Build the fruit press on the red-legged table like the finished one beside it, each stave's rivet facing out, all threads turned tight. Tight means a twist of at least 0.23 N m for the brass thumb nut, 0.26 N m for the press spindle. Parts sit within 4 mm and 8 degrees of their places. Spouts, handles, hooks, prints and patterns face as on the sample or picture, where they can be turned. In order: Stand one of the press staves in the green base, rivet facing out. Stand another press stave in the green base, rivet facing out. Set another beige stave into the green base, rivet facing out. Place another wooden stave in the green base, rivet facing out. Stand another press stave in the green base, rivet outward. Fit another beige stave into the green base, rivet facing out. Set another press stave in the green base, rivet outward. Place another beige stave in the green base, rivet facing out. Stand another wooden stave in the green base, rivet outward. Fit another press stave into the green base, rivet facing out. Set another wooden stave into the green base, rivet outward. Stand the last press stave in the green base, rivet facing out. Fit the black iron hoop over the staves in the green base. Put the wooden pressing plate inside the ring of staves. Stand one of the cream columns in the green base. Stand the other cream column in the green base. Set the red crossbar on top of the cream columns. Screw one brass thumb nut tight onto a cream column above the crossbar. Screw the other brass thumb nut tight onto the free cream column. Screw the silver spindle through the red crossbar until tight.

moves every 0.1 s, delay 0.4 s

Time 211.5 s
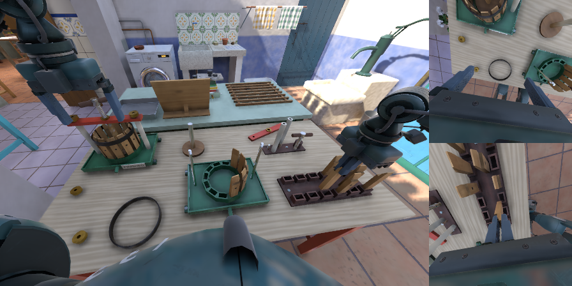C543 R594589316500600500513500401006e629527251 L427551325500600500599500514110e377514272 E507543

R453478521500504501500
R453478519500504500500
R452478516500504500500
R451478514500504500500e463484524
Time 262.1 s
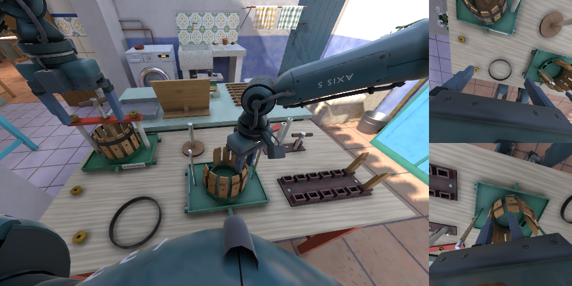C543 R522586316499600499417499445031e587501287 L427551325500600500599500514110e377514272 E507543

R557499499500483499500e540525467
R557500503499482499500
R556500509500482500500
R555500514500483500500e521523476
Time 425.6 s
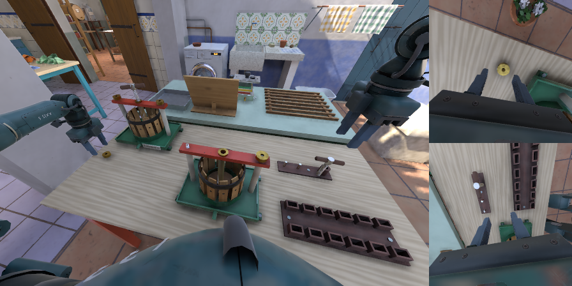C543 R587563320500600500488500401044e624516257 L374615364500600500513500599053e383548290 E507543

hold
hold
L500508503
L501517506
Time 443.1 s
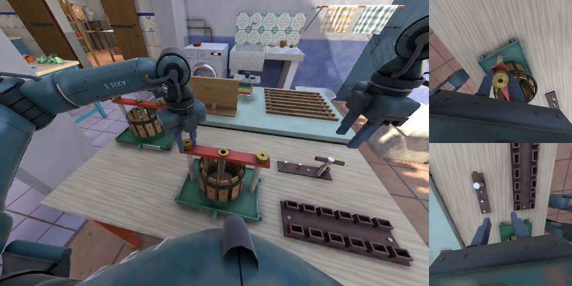C543 R587563320501600500488500401044e625516257 L480576328500600502586499551030e408534311 E507543

L501500499498554501500
L501500499498554501500
L501500499498554501500
L500500500499542501510
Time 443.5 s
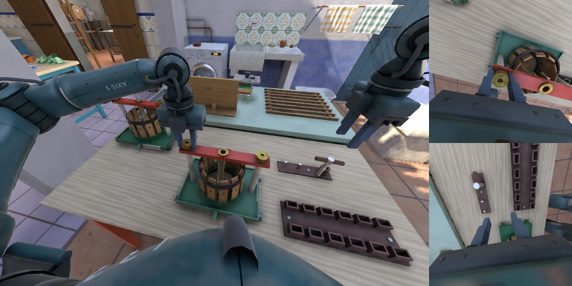C543 R587563320500600500488500401044e624516257 L480576328501600502597499475030e408536311 E507543

L500500500499521501500
hold
hold
L500500500500488500500
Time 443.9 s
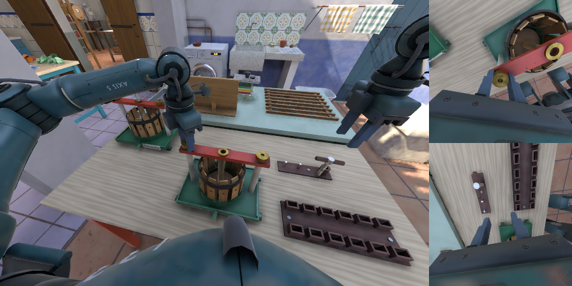C543 R587563320500600500488500401044e624516257 L480576328501600501552500415030e408537311 E507543

L500499499501468501500
L500499499501452501500
L500499500501447500500e499493499
L500500500501446500500
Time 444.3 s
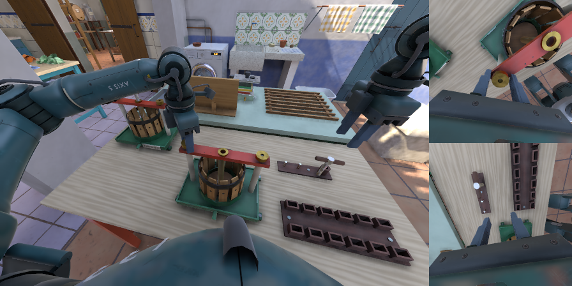C543 R587563320500600500488500401044e624516257 L480576328500600500544500410040e409537311 E507543

L500500500501446500500
L500500500500447500500
L500500500501447500500
L500500500501446500500
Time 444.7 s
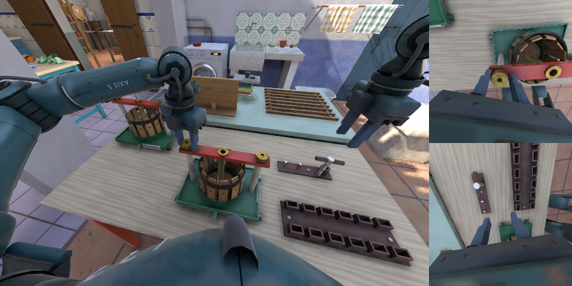C543 R587563320500600500488500401044e624516257 L480576328500600501591501458040e409536311 E507543

L500500500501446500500e499494499
L500500500501446500500
L500500500501446500500
L500500500501447500500
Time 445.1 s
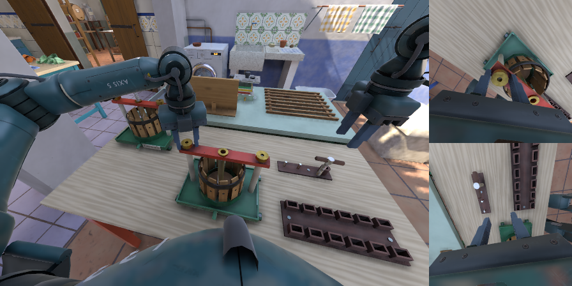C543 R587563320500600500488500401044e624516257 L481576328499600500594500534040e409535311 E507543

L500499500501447500500
L500500500501446500500e500494499
L500500500501446500500
L500500500501446500500
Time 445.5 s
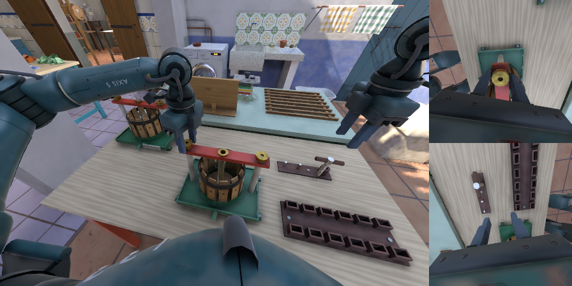C543 R587564320500600500488500401044e624516257 L481576328500600500542500591040e408533311 E507543

L500500500501447500500
L500500500501447500500
L500500500501446500500e500494499
L500500500501446500500
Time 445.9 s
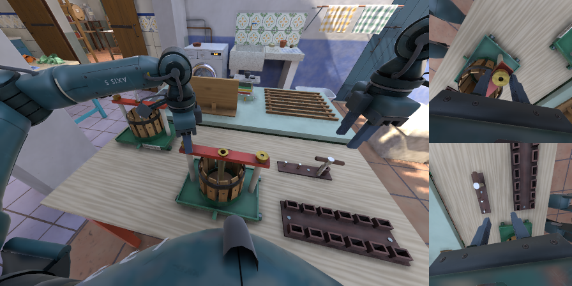C543 R587564320500600500488500401044e624516257 L481576328500600500465500594040e408531311 E507543

L500500500501446500500
L500500500500447500500
L500500500500447500500e499492498
L500500500501446500500
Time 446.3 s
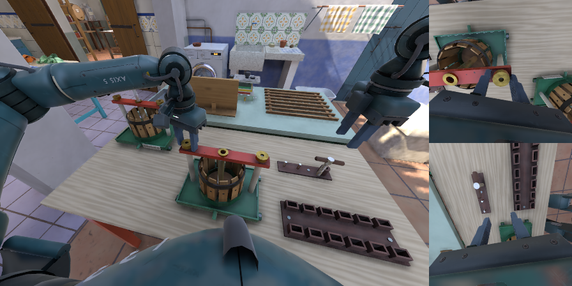C543 R587564320500600500488500401044e624516257 L481576328500600501409500542040e408530310 E507543

L500500500501446501500
L500500500501446501500
L500500500501447500500
L500500500501458500500
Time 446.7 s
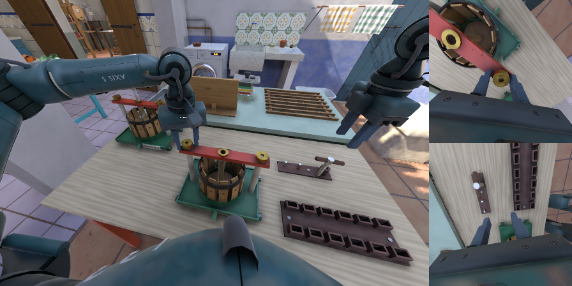C543 R587564320500600500488500401044e624516257 L481576328500600500406500466040e408527310 E507543

L500500500500479500500
hold
hold
L500500500500500500460
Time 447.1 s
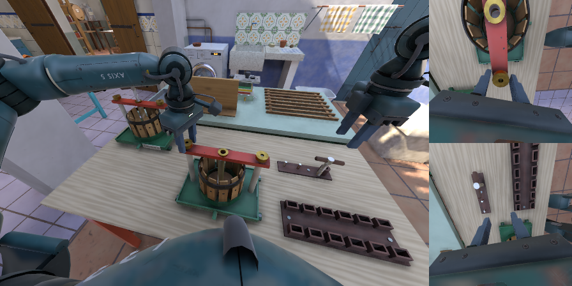C543 R587564320500600500488500401044e624516257 L480576328500600501456500410040e408525309 E507543

hold
hold
hold
L500500500500504500500
L500500500500522500500
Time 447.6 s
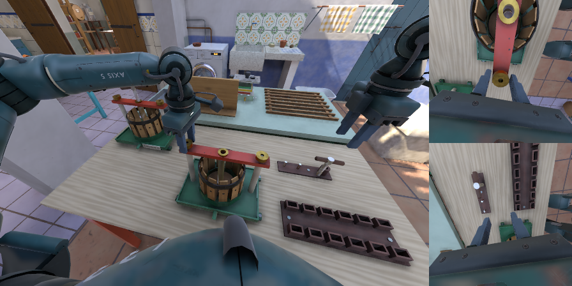C543 R587564320500600500488500401044e624516257 L481576328500600500466500406039e408525309 E507543

L500500500499542500500
L500500500499551500500e501503501
L500500501499553500500
L500500501498554500500
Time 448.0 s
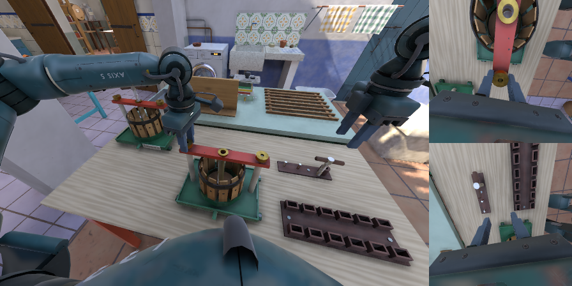C543 R587564320500600500488500401044e624516257 L481576328500600500465500406030e408525309 E507543

L501500501498554500500
L501500501498554500500
L501500501498554501500
L501500501499553501500e503503502
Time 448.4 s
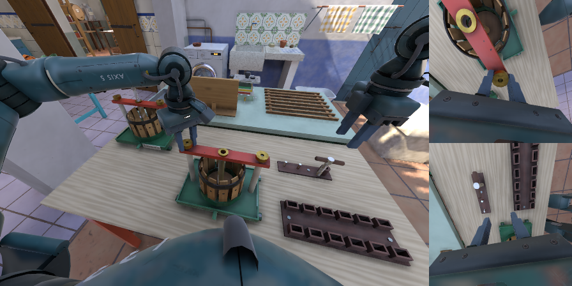C543 R587563320500600500488500401044e624516257 L480576328500600501414500449030e408526310 E507543

L502500501499553500500
L502500501499554500500
L502500501499554500500
L502500501499554500500
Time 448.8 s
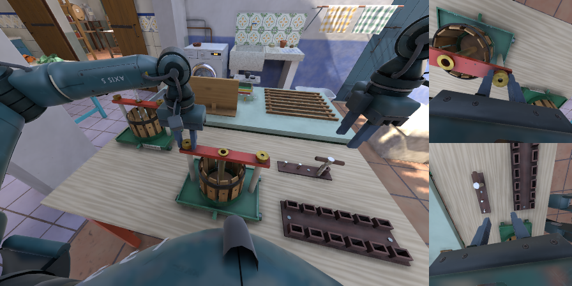C543 R587563320501600500488500401044e625516257 L480576328500600501403500526030e408529310 E507543

L502500500499554500500e502501501
L502500500498554500500
L503500500498554500500
L503500500498554500500
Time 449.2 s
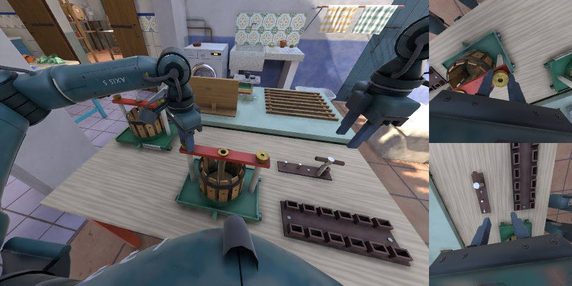C543 R587563320501600500488500401044e625516257 L480576328500600501450499586030e408531310 E507543

L503500499498554500500
L502500499498554500500
L502500499497554500500
L502500499497554501500e504501502
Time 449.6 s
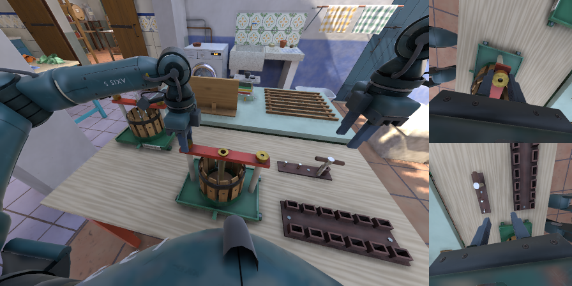C543 R587563320501600500488500401044e625516257 L480576328500600501526499597030e408532311 E507543

L502500499498554501500
L502500499498554501500
L501500499498554501500
L501500499498554501500
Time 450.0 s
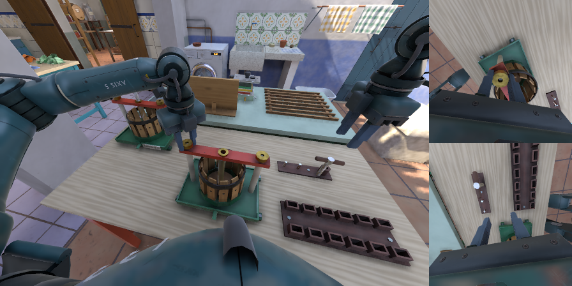C543 R587563320500600500488500401044e624516257 L480576328500600502587499550030e408535311 E507543

L501500499498554501500
L501500499498554501500
L501500499499550501510e502499501
L500500499499532501500
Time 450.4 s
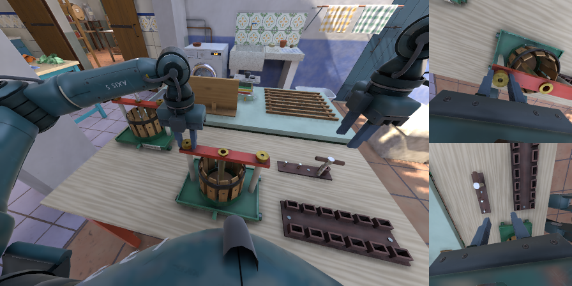C543 R587563320500600500488500401044e624516257 L480576328501600501597500474030e408536311 E507543

hold
hold
L500500500500496500500
L500500500500478500500
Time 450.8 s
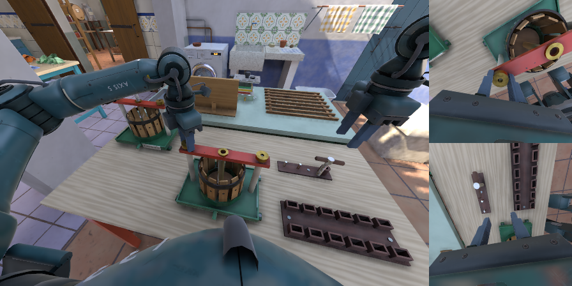C543 R587563320500600500488500401044e624516257 L481576328501600501551500414034e409537311 E507543

L500500500501459500500
L500500500501449501500
L500500500501447500500
L500500500501446500500
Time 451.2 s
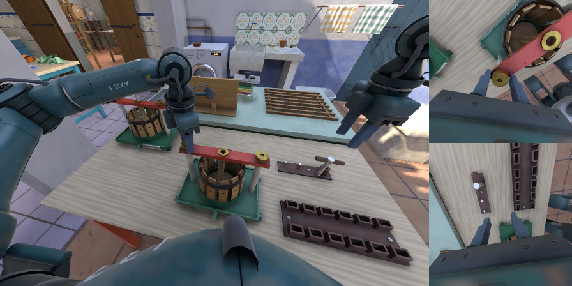C543 R587563320500600500488500401044e624516257 L480576328500600500542500409040e409537311 E507543

L500500500501446500500e499494499
L500500500501446500500
L500500500501446500500
L500500500501446500500
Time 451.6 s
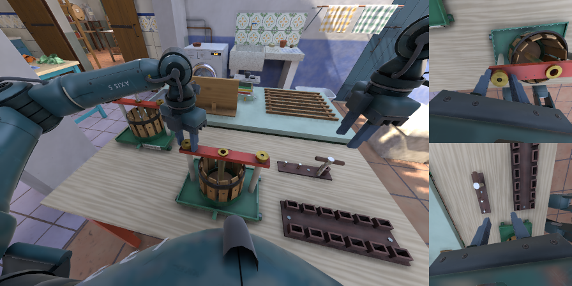C543 R587563320500600500488500401044e624516257 L481576328500600500590500457040e409536311 E507543

L500500500501447500500
L500500500501447500500
L500500500501446500500e499495499
L500500500501446500500
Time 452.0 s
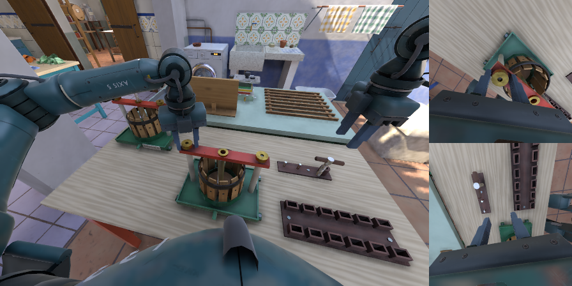C543 R587564320500600500488500401044e624516257 L480576328500600501594500534040e408535311 E507543

L500500500501446500500
L500500500501447500500
L500500500501447500500e500493499
L500500500501446500500
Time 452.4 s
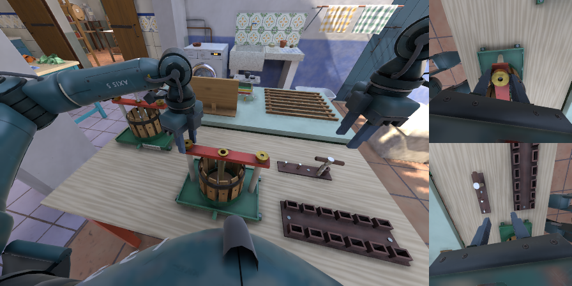C543 R587564320500600500488500401044e624516257 L481576328500600501543500590040e408533311 E507543

L500500500501446500500
L500500500501446500500
L500500500501446500500
L500500500501447500500e501493499
